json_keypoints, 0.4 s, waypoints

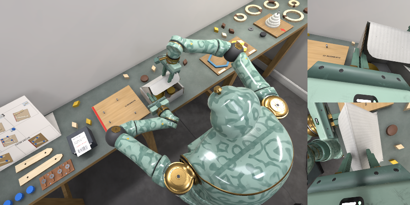R 542 -29 1064, 4 26 -97, 100 0 4, 44. L 544 94 998, 100 -1 -5, -1 -100 -2, 2. Base. Camera 47 305 1829, 46 -21 -87, -55 -83 -9
{"right": {"points": [537.9, -59.4, 1180.2, 510.3, -28.4, 1063.1, 574.6, -28.6, 1065.5]}, "left": {"points": [424.1, 95.6, 1003.9, 543.8, 83.2, 997.3, 544.1, 105.2, 997.8]}, "base": [0.0, 0.0, 0.000]}

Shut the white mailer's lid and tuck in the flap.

{"right": {"points": [512.3, -61.0, 1164.1, 525.3, -29.4, 1046.4, 572.5, -29.5, 1062.2]}, "left": {"points": [423.8, 95.1, 1005.7, 543.4, 83.3, 998.4, 543.7, 103.3, 998.7]}}
